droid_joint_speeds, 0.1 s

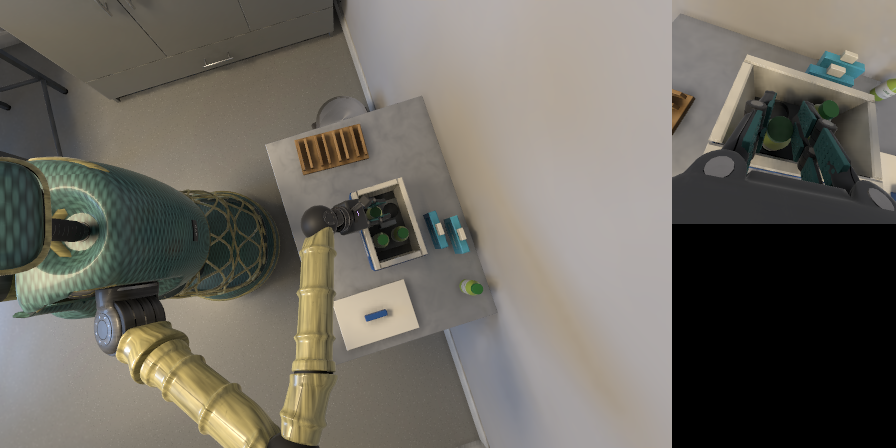R joints 121 33 63 125 57 63 93, 720 -7 155, 69 13 -71, 19 -98 0, 31. Torso joints 541. Base. Camera 599 -111 1154, 0 8 -100, 99 -12 -1

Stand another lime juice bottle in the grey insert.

[-0.08, -0.02, -0.04, 0.00, -0.12, -0.01, 0.07, 0.82, -0.001, 0.000, 0.000, 0.00]
